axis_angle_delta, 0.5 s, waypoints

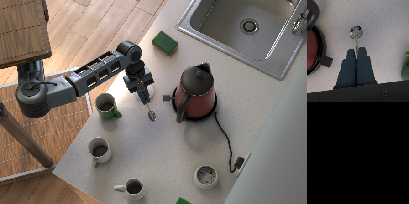R 646 -379 125, 10 -48 -87, -97 -23 1, 7. Camera 562 -1035 1777, 6 36 -93, 97 -25 -3

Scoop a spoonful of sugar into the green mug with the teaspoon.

position: 1.4 -12.0 0.8; rotation: -0.20 -0.11 0.97 18.2; gripper: 0.0
